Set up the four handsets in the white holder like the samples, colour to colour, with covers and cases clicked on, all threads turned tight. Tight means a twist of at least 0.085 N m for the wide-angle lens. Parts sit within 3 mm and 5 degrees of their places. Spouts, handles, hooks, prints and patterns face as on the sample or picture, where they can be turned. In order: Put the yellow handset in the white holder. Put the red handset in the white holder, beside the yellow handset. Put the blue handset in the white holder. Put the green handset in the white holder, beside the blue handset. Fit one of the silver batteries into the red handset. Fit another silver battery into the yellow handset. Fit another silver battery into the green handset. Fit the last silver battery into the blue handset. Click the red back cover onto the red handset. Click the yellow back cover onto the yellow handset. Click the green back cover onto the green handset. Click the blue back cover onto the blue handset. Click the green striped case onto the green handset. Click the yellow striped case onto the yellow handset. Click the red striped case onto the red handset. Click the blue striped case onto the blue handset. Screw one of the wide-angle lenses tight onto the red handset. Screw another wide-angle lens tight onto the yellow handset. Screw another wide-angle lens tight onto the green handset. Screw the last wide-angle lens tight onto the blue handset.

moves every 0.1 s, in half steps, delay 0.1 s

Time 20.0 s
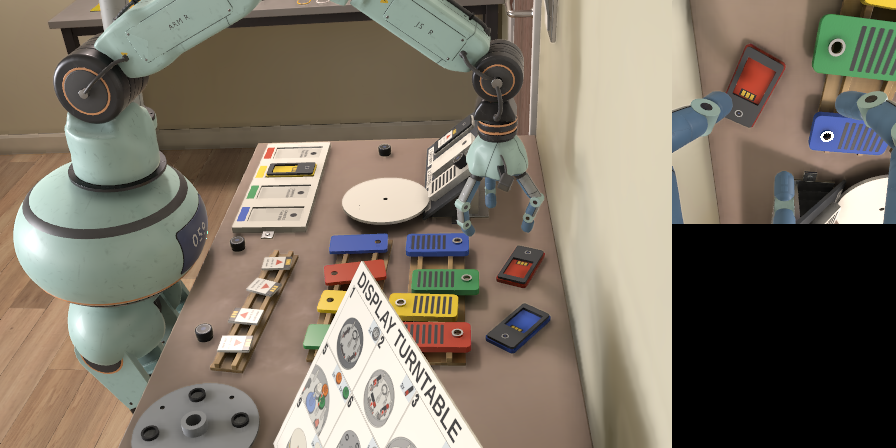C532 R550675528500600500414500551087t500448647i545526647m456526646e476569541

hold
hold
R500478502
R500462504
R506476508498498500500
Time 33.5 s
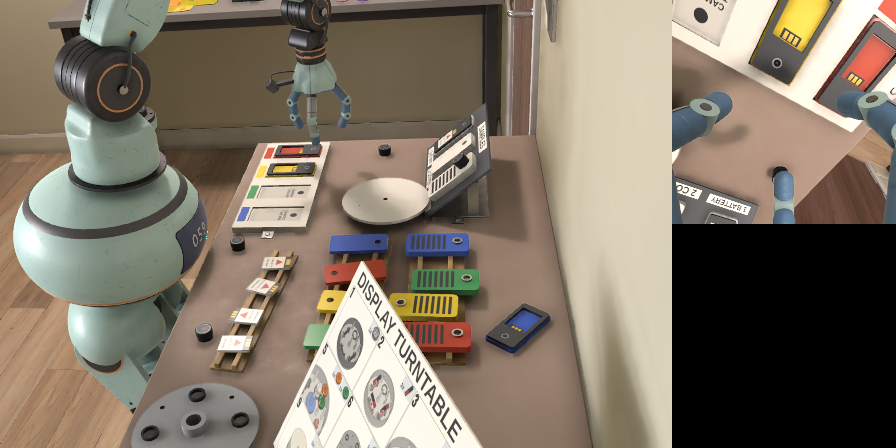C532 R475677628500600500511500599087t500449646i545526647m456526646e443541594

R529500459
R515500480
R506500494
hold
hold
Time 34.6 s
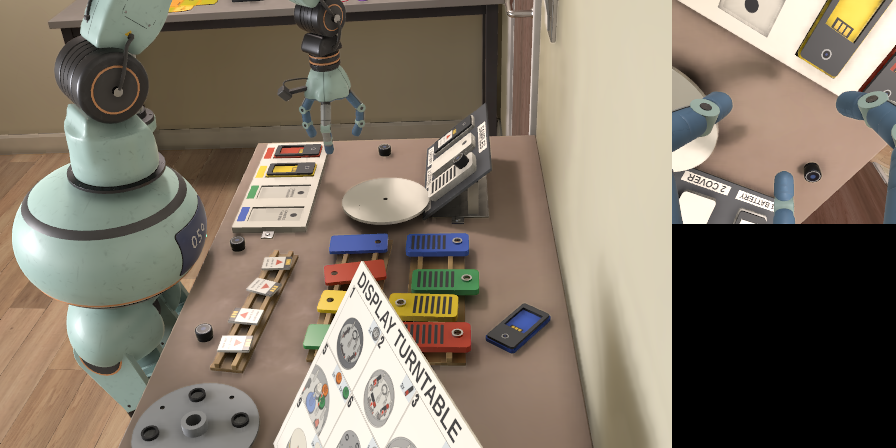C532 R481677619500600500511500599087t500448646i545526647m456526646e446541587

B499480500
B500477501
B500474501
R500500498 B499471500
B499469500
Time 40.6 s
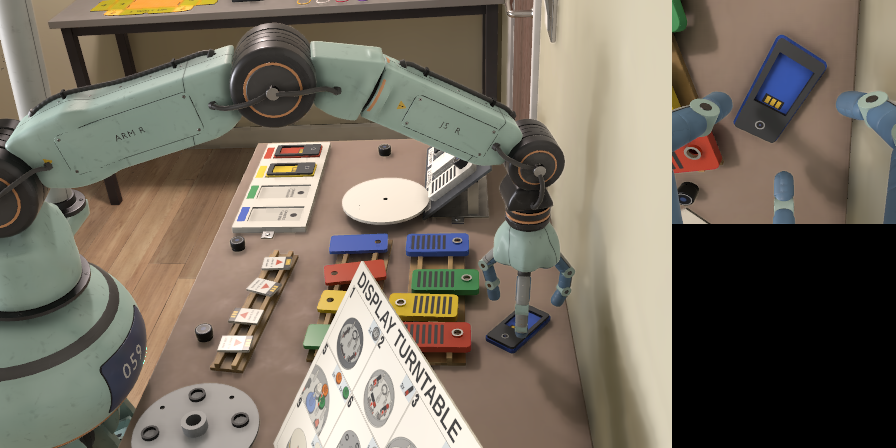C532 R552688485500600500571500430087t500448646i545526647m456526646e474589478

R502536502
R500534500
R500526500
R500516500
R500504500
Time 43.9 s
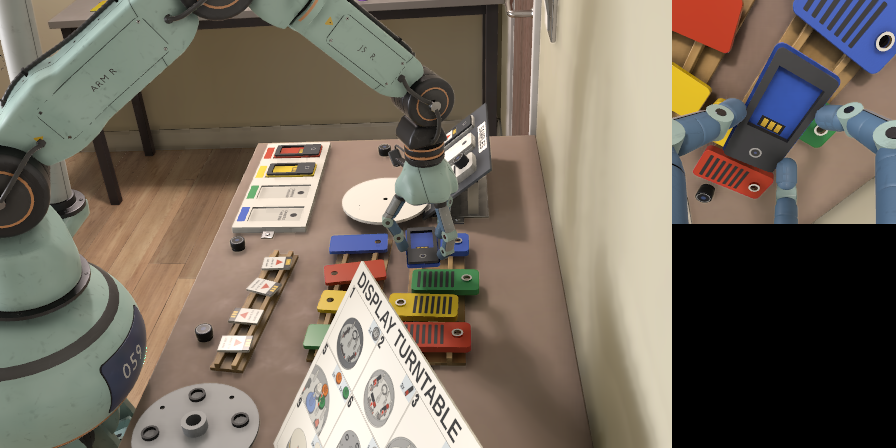C532 R518678520501600499600499500057t500459647i529519646m472519646e457559496

R429500571502456502500
R429500571500456500500
R431500571500456500500
R431500571500456502500
R429502571500456502500
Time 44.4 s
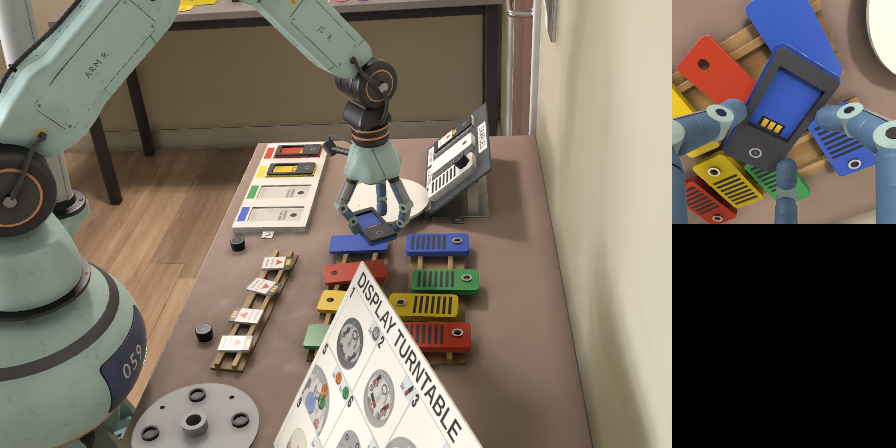C532 R499678540501600500591499542056t500460646i528519646m472519646e448553506

R429500573502456500500
R431500571502458500500
R431500569500456502500
R429502571500456502500
R431504571500456502500
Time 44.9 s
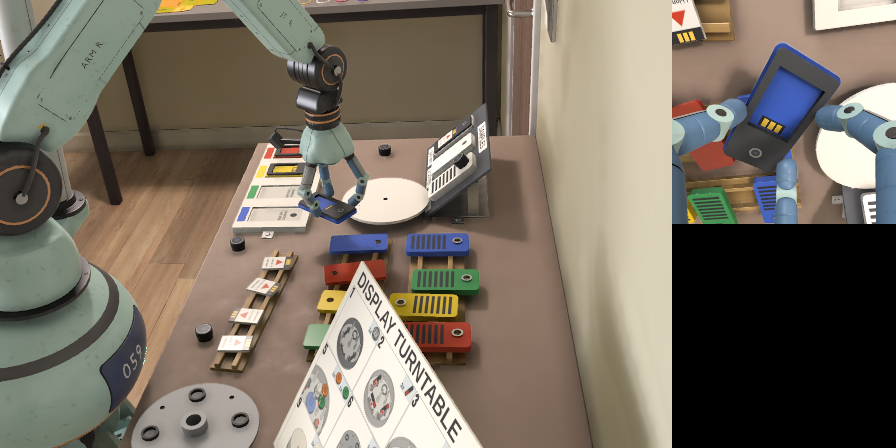C532 R479678559501600500566500575056t500460646i528519646m472519646e439551517

R433514569500456500500
R435524566502456500500
R438534562502458502500
R442538558500460502500
R454534546500468500500
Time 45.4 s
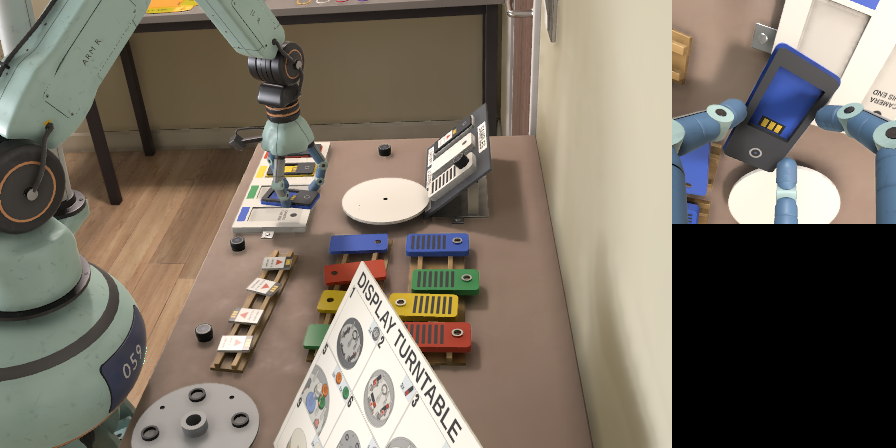C532 R461683578500600500529500596056t500460646i528519646m472519646e432555529

R469524533502478500500
R485510515502488500500
R496502504
hold
hold
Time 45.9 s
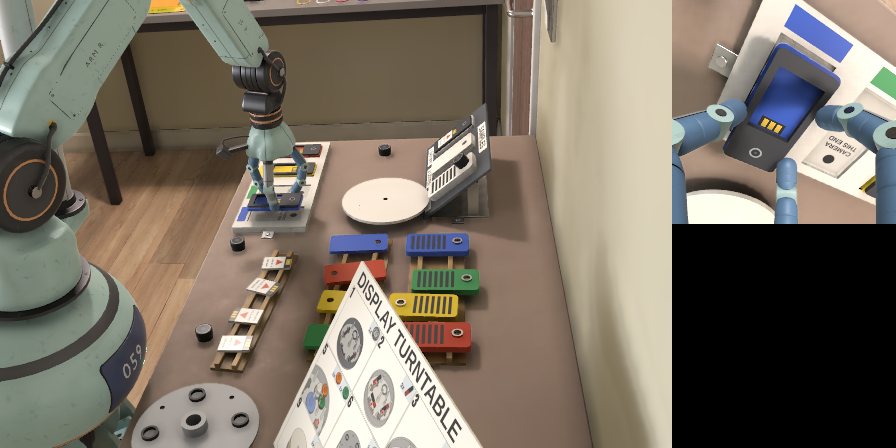C532 R453689585500600500511500599056t500460646i528519646m472519646e429559536

R498514500
R496528500
R498528500
R500522500
R500512500
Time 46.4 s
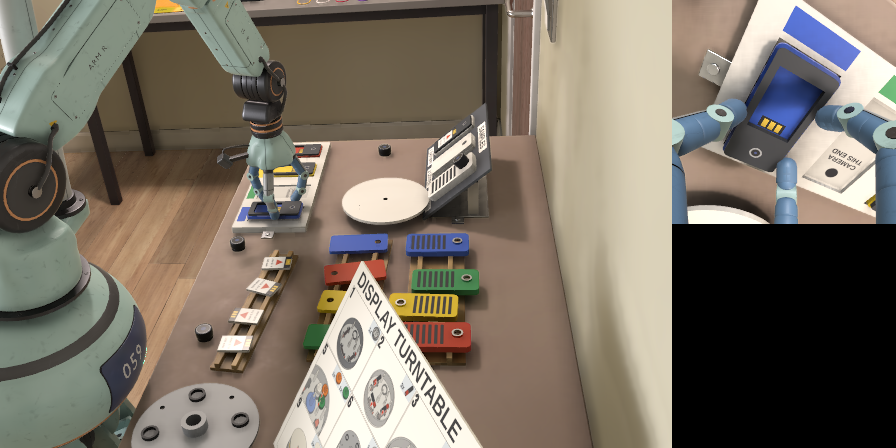C532 R453694585500600500511500599056t500460646i528519646m472519646e430562537

hold
hold
Rt500506499m501495499
Rt500502500i500499500m500498500
Rt500499500i501501500m499501500
Rt500497500i503502500m497502500
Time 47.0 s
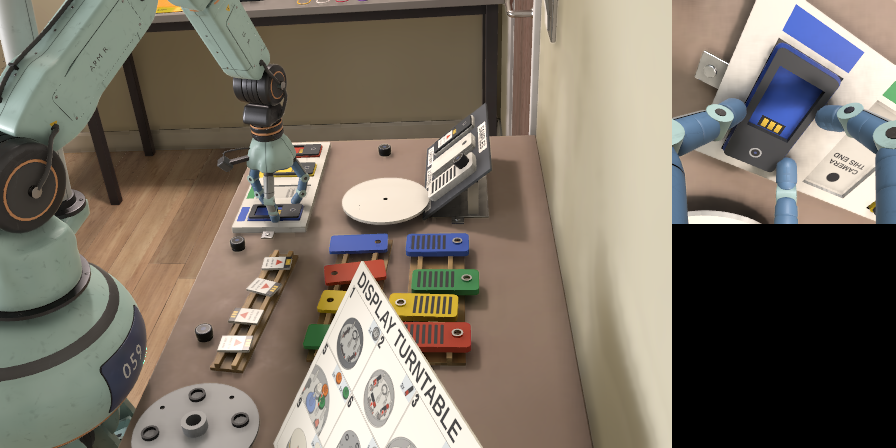C532 R453695585500600500511500599057t500459647i528519646m472519646e430563538

Rt500495500i505503500m495503500
Rt500489500i512505501m487506501
Rt500494500i511504501
Ri509503500m491503500
Ri504501500m495501500
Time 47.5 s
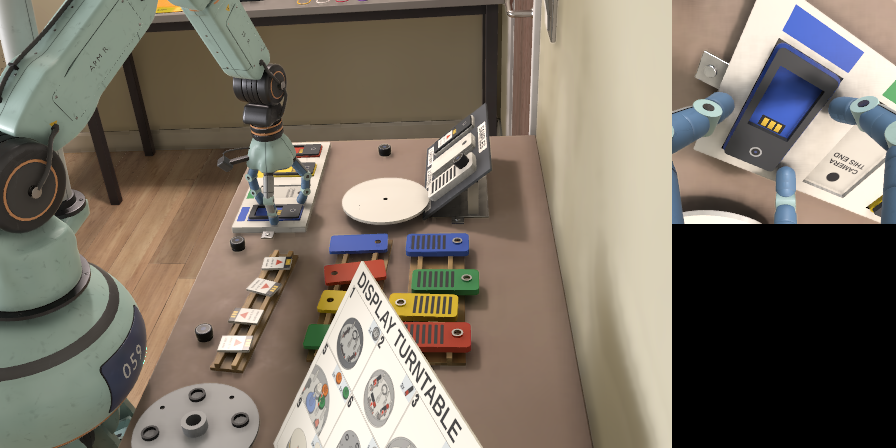C532 R453695585500600500511500599080t500450647i540525647m460525647e430563538

Ri502500500
R500498500
R500492500
R500482500
R500474500
R500470500
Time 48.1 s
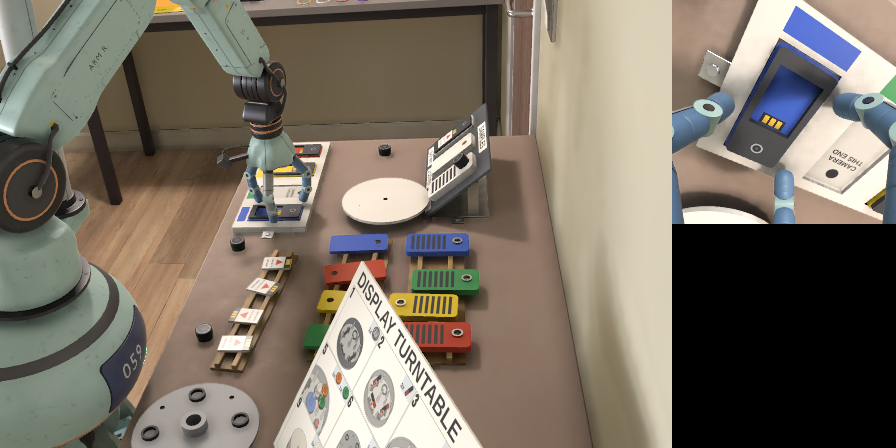C532 R453693585500600500511500599084t500450647i543525647m457525647e430561537

R500480500
hold
hold
hold
R511492484500504500500t500492500i507504500m493504500
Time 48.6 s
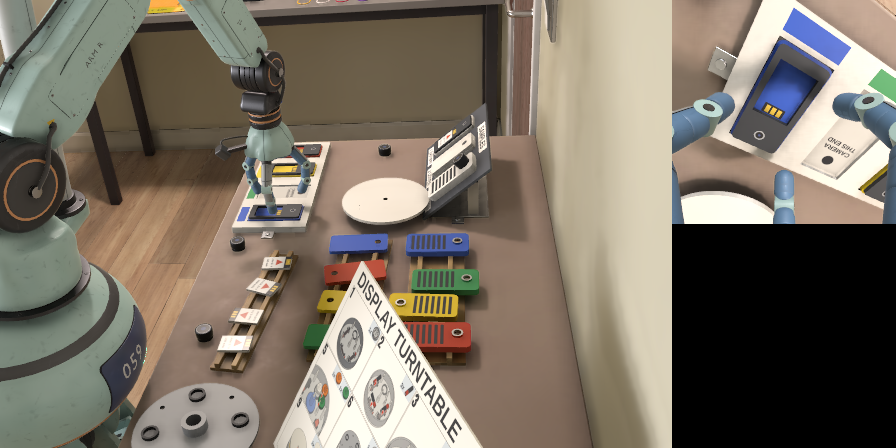C532 R453689585500600500511500599084t500450647i543525647m457525647e429559536

R525480467500510500500
R538468445500516500500i506503500
R549462432500518500500
R555466422500520500500
R559472416500522500500
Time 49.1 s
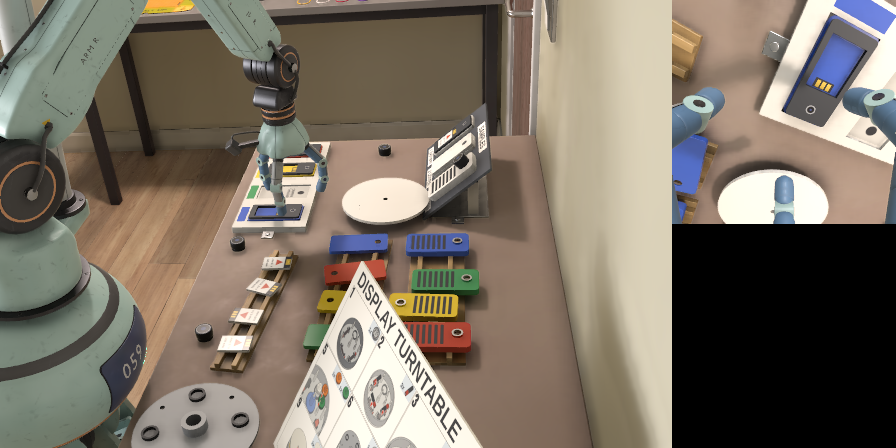C532 R461682574500600501522499598099t500442647i549528647m450529647e432552527

R561484414498522500500
R563492414498522500500
R563498412498520500500
R561500412498520500500
R561500412500522500500
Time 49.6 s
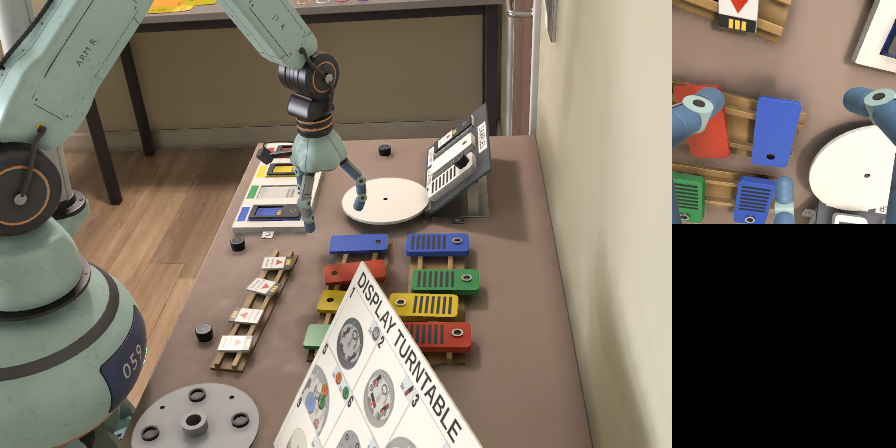C532 R479678548500600500543500590099t500442647i550529647m450529647e439548513

R561500412500522498500
R561500412498520498500
R559498412498520500500
R558500408500522500500
R556500408500522500500
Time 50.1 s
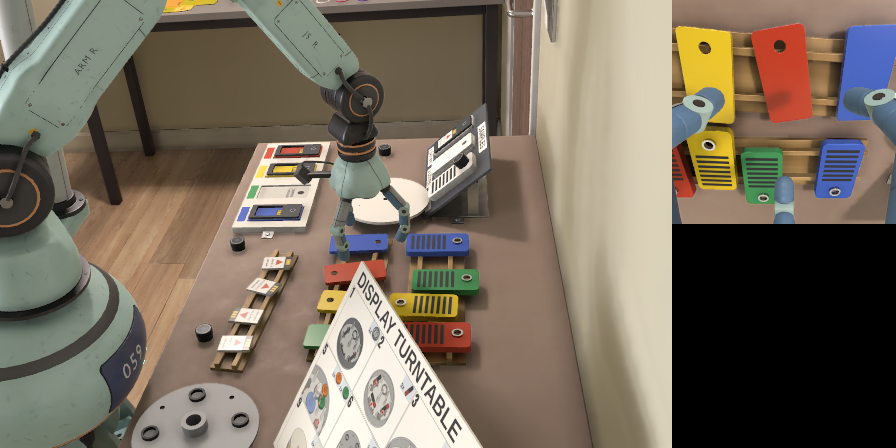C532 R496678524500600501560499580099t500442647i550529647m450529647e447548499

R554500408498522500500
R552500406498522500500
R550500404498520498500
R548500404498520498500
R544500402500522500500
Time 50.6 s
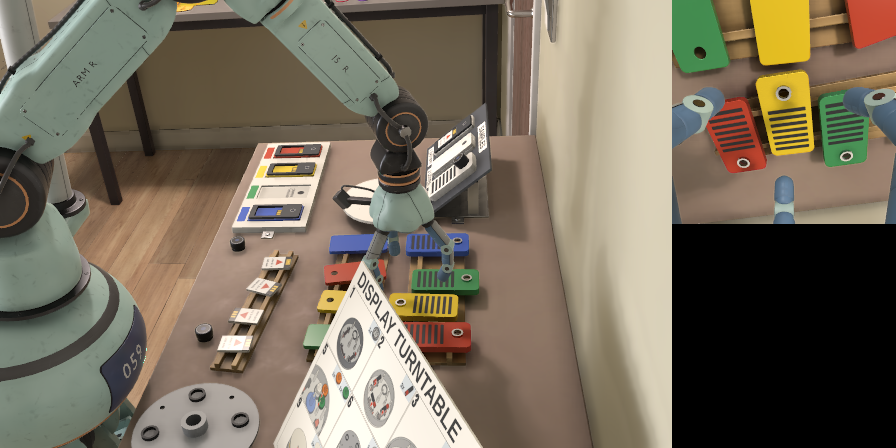C532 R510678501500600500574500567099t500442647i550529647m450529647e453551486

R542500402500522500500
R540500401498520500500
R540500401498522498500
R538500399498522498500
R536500399500520500500
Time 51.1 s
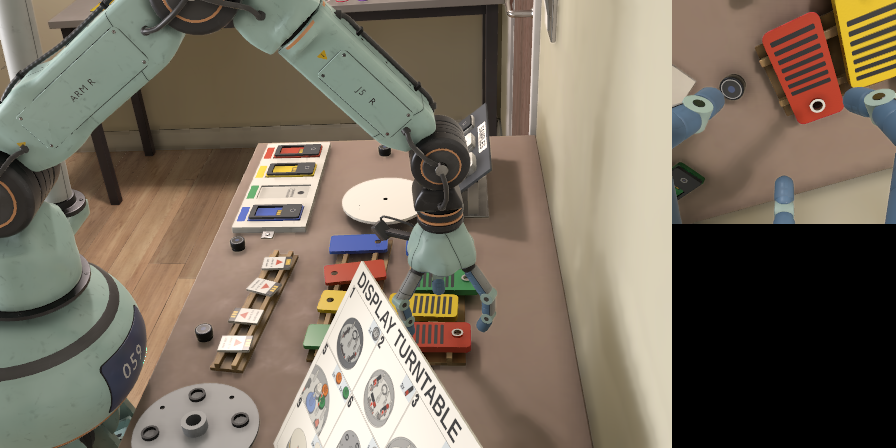C532 R522678474500600500586500551099t500442647i550529647m450529647e458556472

R536502399500520500500
R538500401498522500500
R538500401498522500500
R536500399500520500500
R536502399500520498500
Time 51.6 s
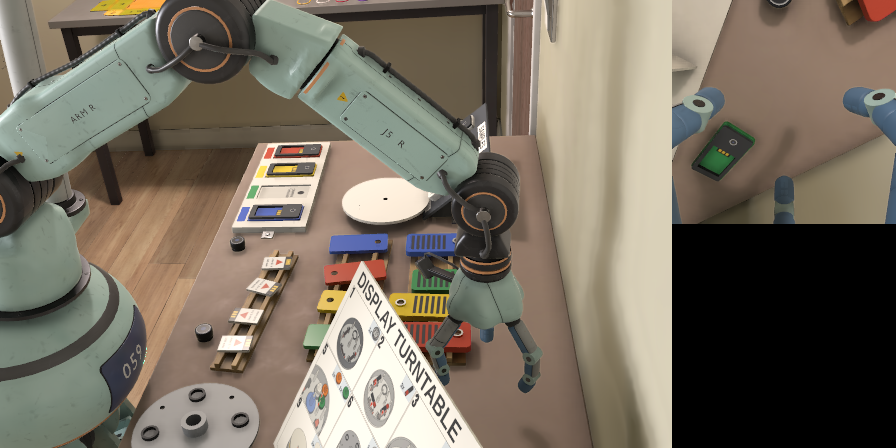C532 R533678443500600500595500530099t500442647i550529647m450529647e463565458

R536506401498520498500
R528522405498518500500
R517538415498514500500
R507538434
R498530456
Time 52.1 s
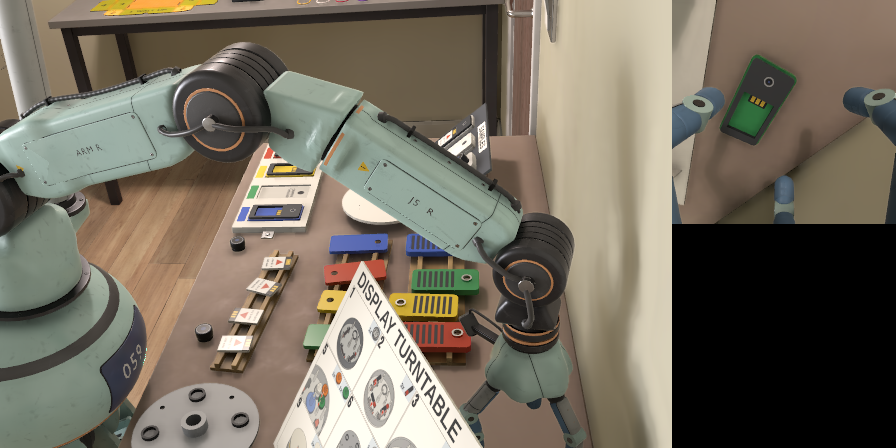C532 R541684418499600500599501515099t500442647i550529647m450529647e467582445

R497516478500500498500
hold
hold
hold
R500500500
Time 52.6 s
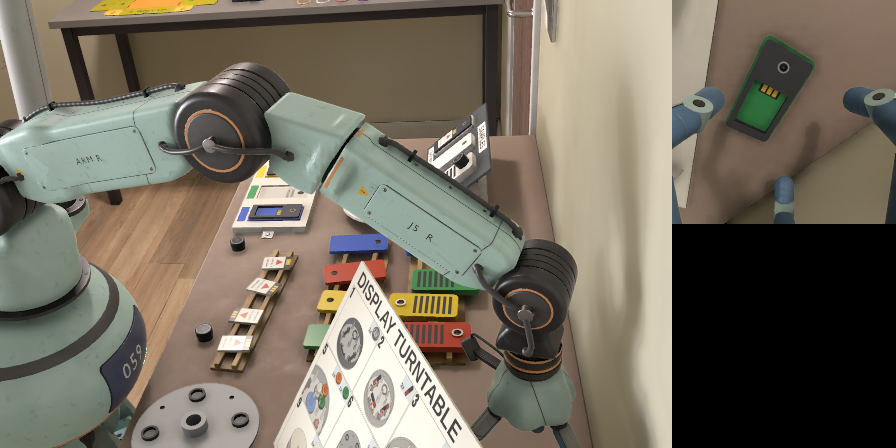C532 R540687414500600500599500515099t500442647i550529647m450529647e467586441

R500502500
R500514500
R500528502
R502538502500498500500
R502540502
R500534502
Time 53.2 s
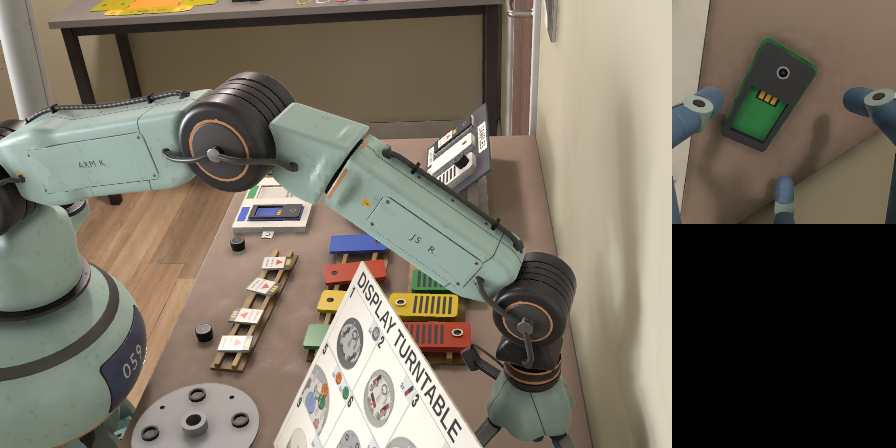C532 R540692414500600500599500515099t500442647i550529647m450529647e468590441

R500526500
R500516500
hold
hold
Rt500507500i495497500m505497500
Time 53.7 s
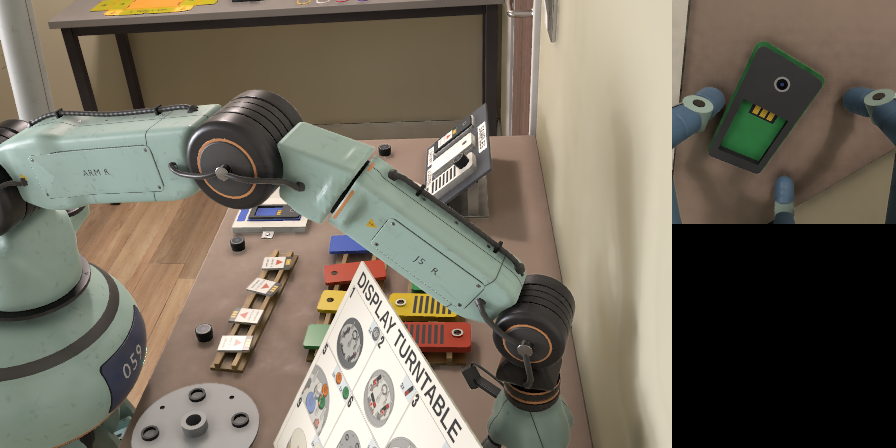C532 R540698414500600500599500516099t500442647i550529647m450529647e469594441

Rt500513500i490494500m510494500
Ri490494500m510494500
Rt500508500i490494500m510494500
Rt500511500i490494500m510494500
Rt500512500i489494500m510494500
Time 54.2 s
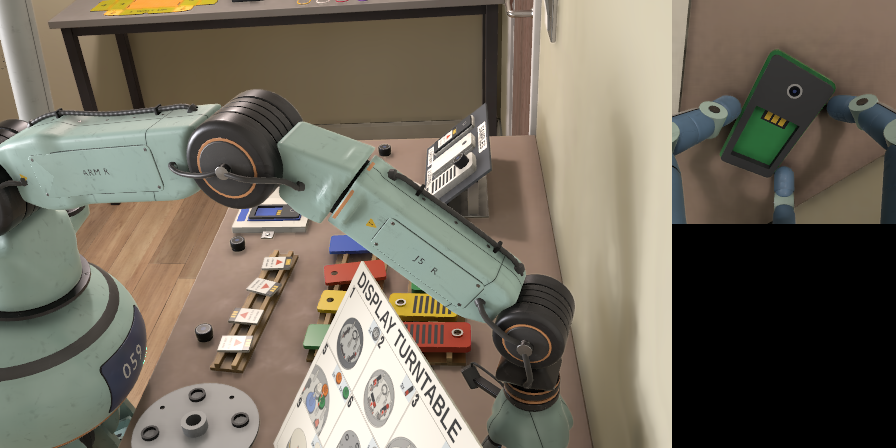C532 R540698414500600500599500516072t500456647i538522647m462522647e469594441

Rt500499500i489494500m511494500
Rt500502499i496497499m504496499
Rt500506498i497497498m503496498
Rt500510498i496496498m503496498
hold
Ri497496499
hold
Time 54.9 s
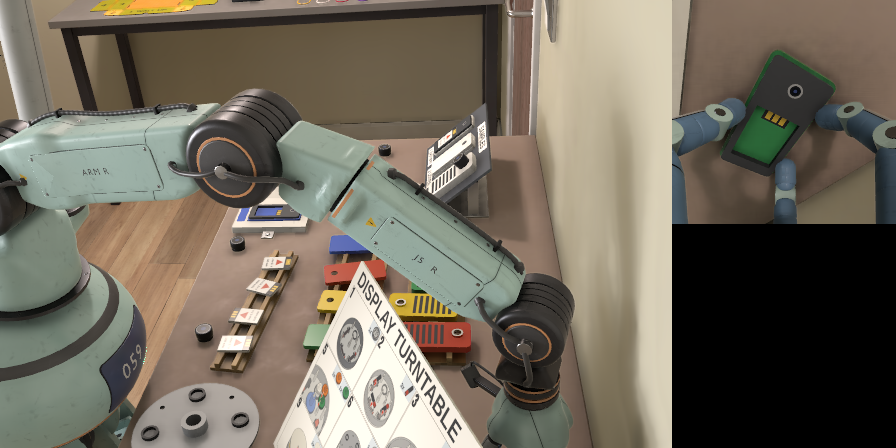C532 R540698414500600500599500516058t500459647i529519646m470519646e469594441

hold
R500482500
R500462504
R503446524500502500500
R502438550500506500500
R491442570500516500500
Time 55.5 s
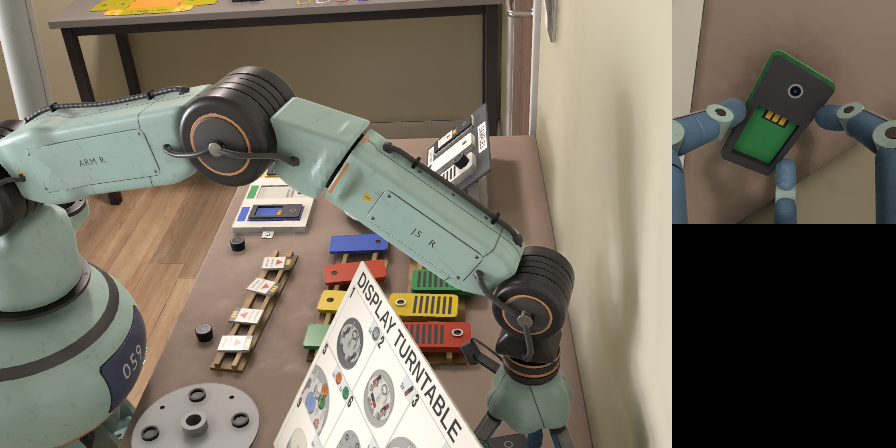C532 R541689418500600500599500514057t500459647i529519646m471519646e468588442

R479450583500528502500
R472460589500534502500
R470468593500536502500
R468482595500536500500
R468492597502538500500
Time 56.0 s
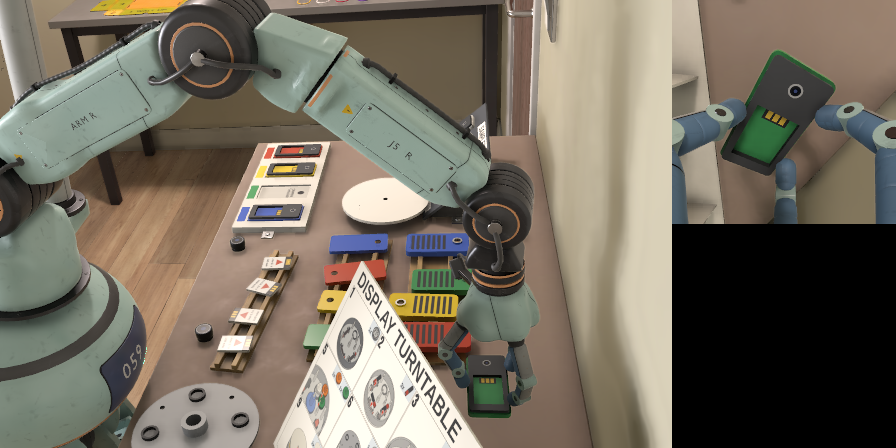C532 R535678438500600499599500490057t500459647i529519646m471519646e464568455

R466498595502538502500
R464500595502536502500
R458500592500536500500
R452500590500538500500
R445500584502538502500
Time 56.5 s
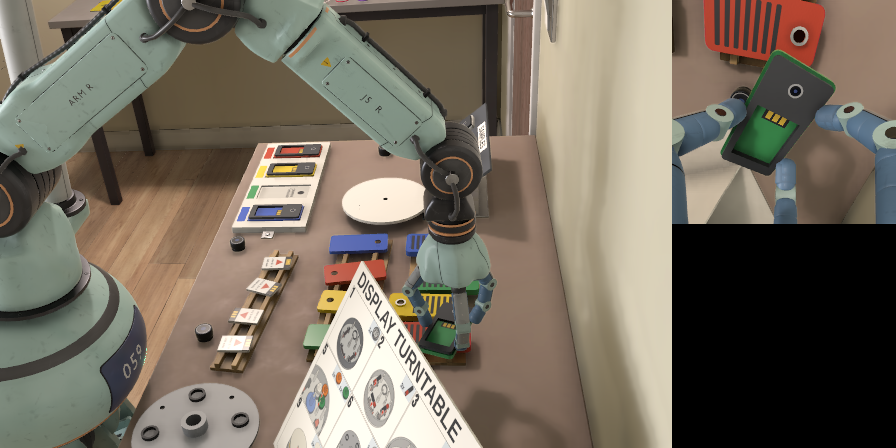C532 R525677465500600499590499456057t500459647i529519646m471519646e459557468

R439500580502536502500
R433498575500536500500
R429498573500538500500
R427500571502538502500
R427500571502536502500
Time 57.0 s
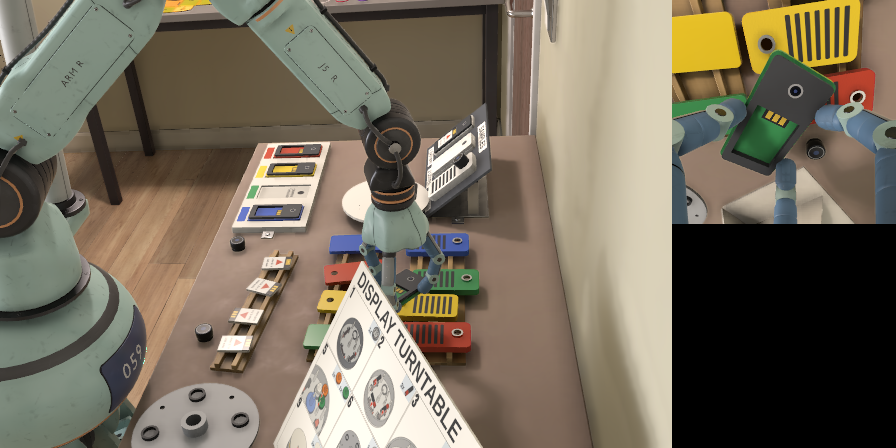C532 R505677488500600499566499425057t500459647i529519646m471519646e451548479

R429500571500536500500
R431500567500534500500
R446500552502526502500
R463500537502520502500
R483500517
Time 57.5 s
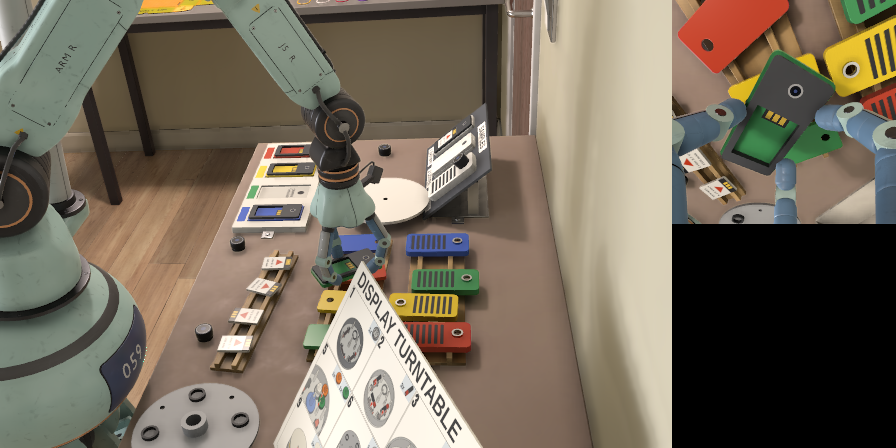C532 R487677505500600500541500409057t500459647i529519646m471519646e443542488

hold
R498500500
Rt500508499i497495499m503495499
hold
B498503500
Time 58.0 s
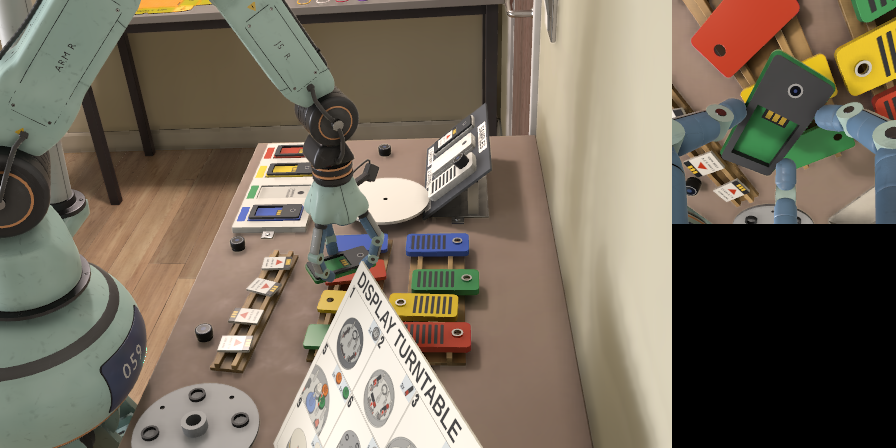C532 R486677507500600500539500408057t500459647i528519646m471519646e442541489

B494508500
R500500502 B489514500
B485519499
B482523499
B479527499
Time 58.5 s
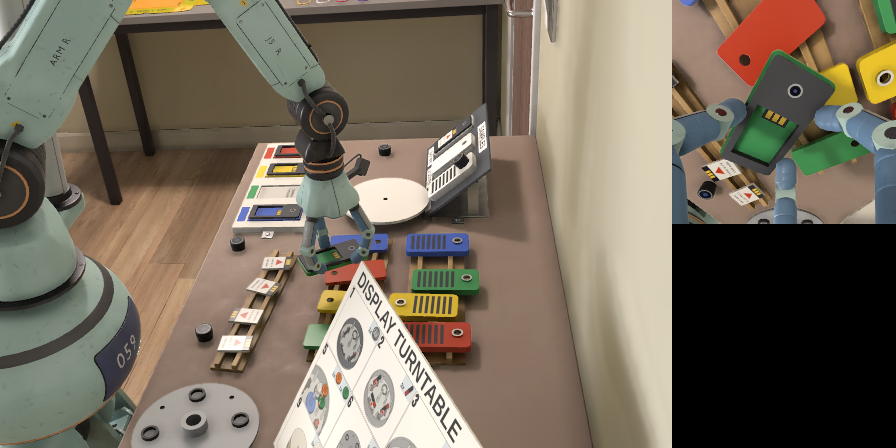C532 R482677514500600500538500408057t500459647i528519646m471519646e439541495

B477530499
B474533499
Ri498494499m502495499 B473535500
B472535500
B472535499
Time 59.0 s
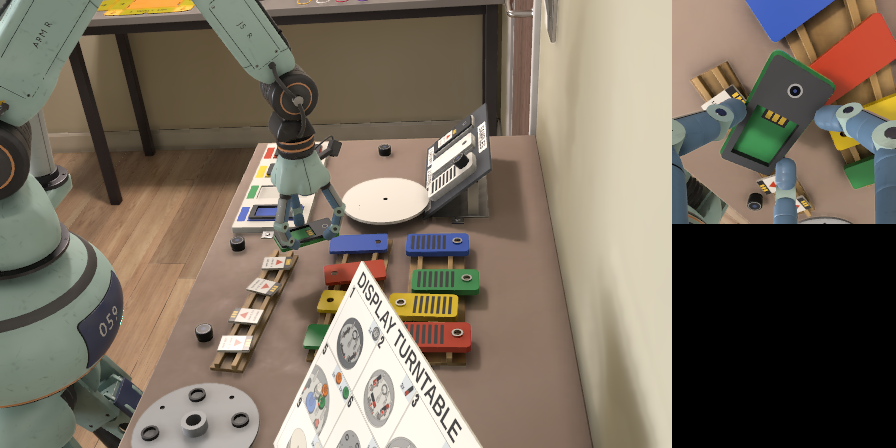C532 R470677533500600500538500408057t500459647i528519646m471519646e428541513

R500500498500502500500 B473535499
R500500500 B474534499
B476531499
B479527499
B482523499
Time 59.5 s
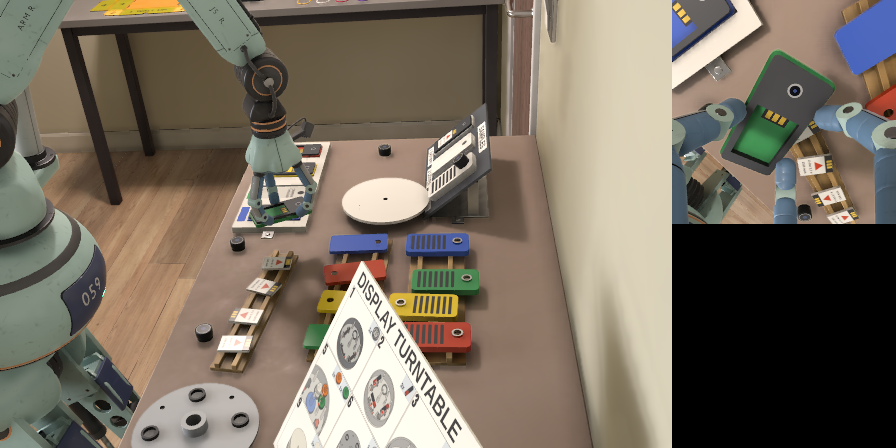C532 R458677553500600500537500407057t500459647i528519646m471519646e415541533

B485519499
B489514500
B494509500
hold
hold
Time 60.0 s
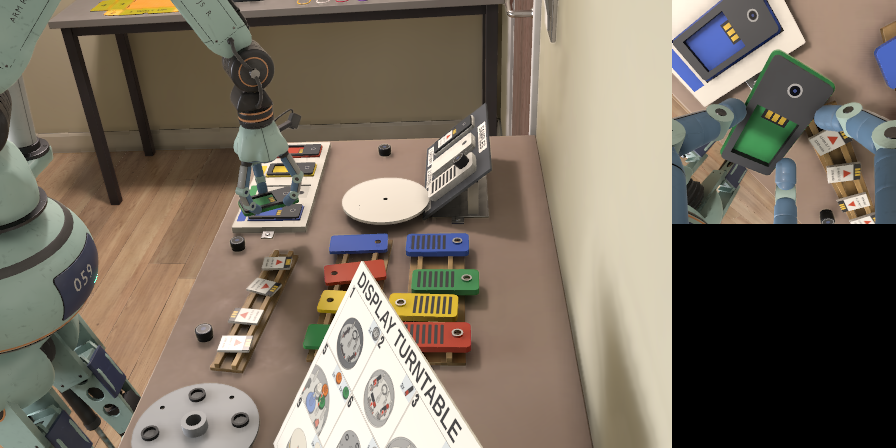C532 R453677561500600500537500407057t500459647i528519646m471519646e409541544

hold
hold
hold
hold
hold
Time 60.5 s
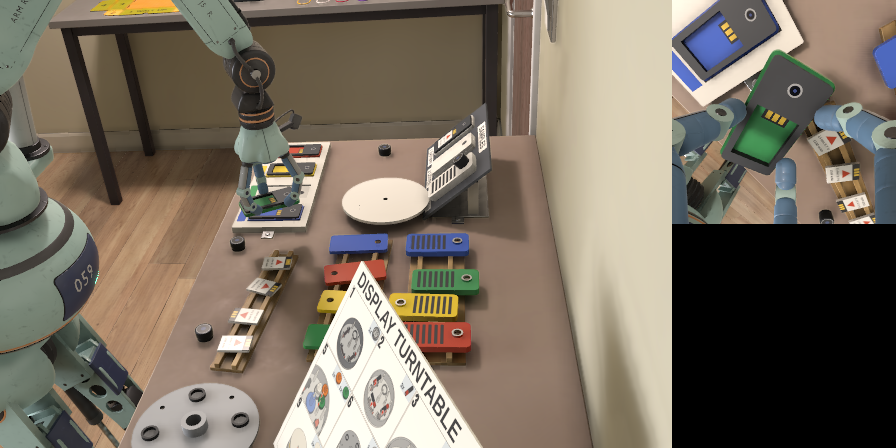C532 R453677561500600500537500407057t500459647i528519646m471519646e410541544

R499500520500506500500
R499500546500514500500i499494499m501495499
R500500572500522500500
R501500592500528500500
R501502604500532500500
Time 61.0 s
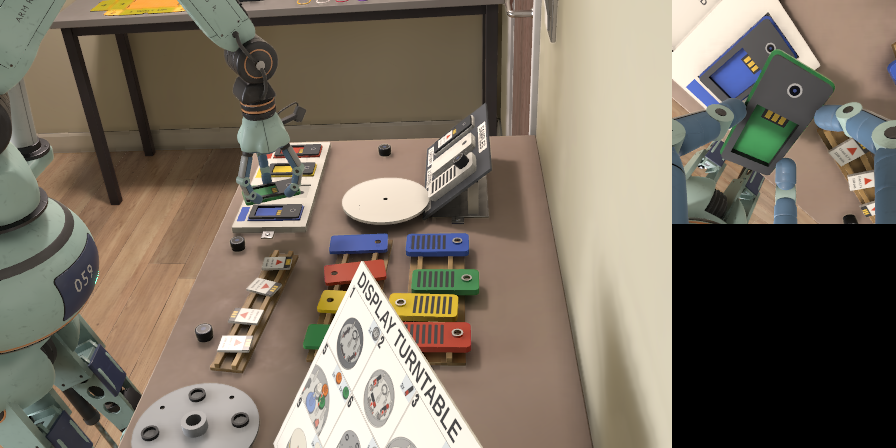C532 R453677570500600500528500404057t500459647i528519646m471519646e410543548

R501510604500534500500
R501532592502534500500
R500552578502532500500
R500552558500524500500
R501538540500518498500
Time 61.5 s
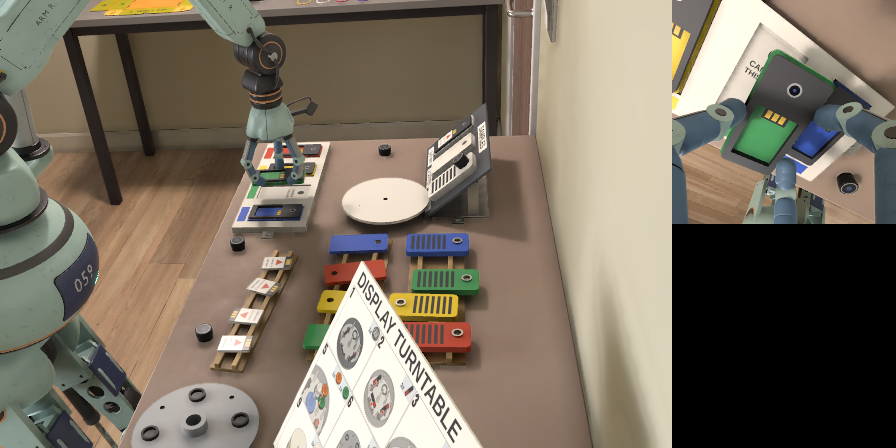C532 R453685597499600499494499400057t500459647i528519646m471519646e412552564

R499518520502510498500
hold
hold
hold
R502516500
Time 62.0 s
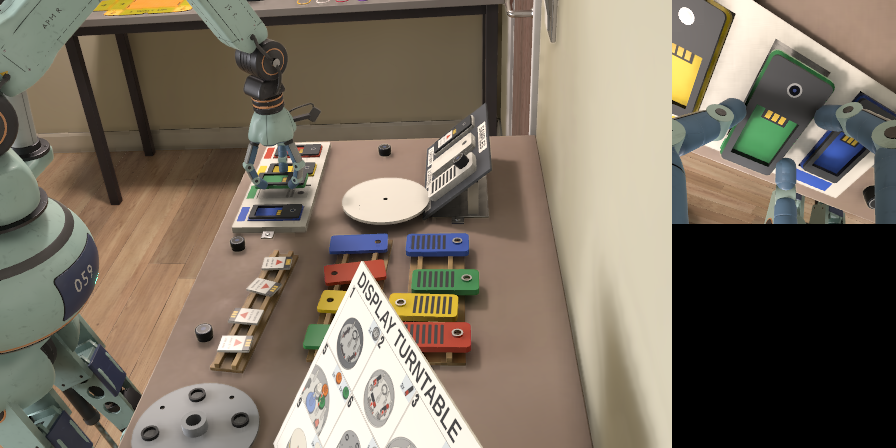C532 R453689601500600500488500401057t500459647i528519646m471519646e414556568

R502530500502500502500
R502530500
R502522498
R500512498
hold
